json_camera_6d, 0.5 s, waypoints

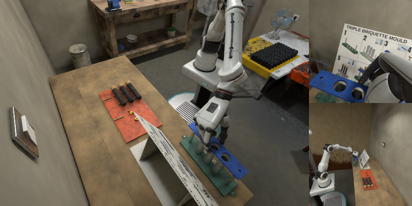R 249 173 687, 20 88 43, -84 38 -38, 32, tips 22 29 177, 21 99 178, 9 64 89, -14 61 80, -31 59 72. Base. Camera 782, 3 -67 -74
{"arm": {"position": [0.249, 0.173, 0.687], "rotation": [0.502, 0.288, -0.815, -0.841, 0.381, -0.384], "gripper": 0.032, "thumb": [0.022, 0.029, 0.177], "index": [0.021, 0.099, 0.178], "middle": [0.009, 0.064, 0.089], "ring": [-0.014, 0.061, 0.080], "little": [-0.031, 0.059, 0.072]}, "base": [0.000, 0.000, 0.000]}

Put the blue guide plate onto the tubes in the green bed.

{"arm": {"position": [0.249, 0.180, 0.694], "rotation": [0.504, 0.303, -0.809, -0.842, 0.383, -0.381], "gripper": 0.016, "thumb": [0.025, 0.058, 0.170], "index": [0.025, 0.073, 0.171], "middle": [0.009, 0.064, 0.089], "ring": [-0.015, 0.061, 0.079], "little": [-0.030, 0.059, 0.072]}, "base": [0.000, 0.000, 0.000]}
